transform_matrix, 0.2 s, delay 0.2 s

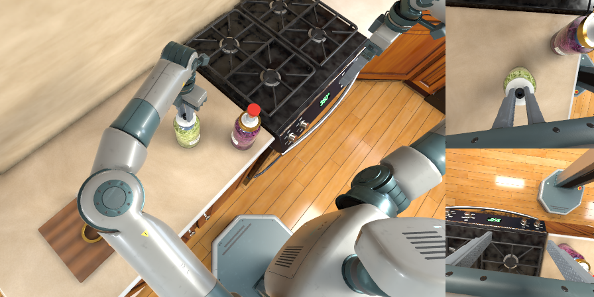R 335 -502 328, 0 0 -100, 0 100 0, 128. L 631 -61 184, 0 0 -100, -97 -23 0, 20. Base. Camera 306 179 913, 20 -31 -93, -71 -70 8
right matrix: -1.000 0.000 -0.002 0.335 0.000 1.000 0.002 -0.502 0.002 0.002 -1.000 0.328; gripper: 0.128
left matrix: 0.230 -0.973 0.000 0.631 -0.973 -0.230 0.000 -0.061 0.000 0.000 -1.000 0.184; gripper: 0.020
base: 0.000 0.000 0.000

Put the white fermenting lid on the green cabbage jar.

right matrix: -1.000 0.000 -0.001 0.335 0.000 1.000 0.001 -0.502 0.001 0.001 -1.000 0.328
left matrix: 0.239 -0.971 -0.001 0.631 -0.971 -0.239 0.002 -0.061 -0.002 0.001 -1.000 0.189; gripper: 0.030
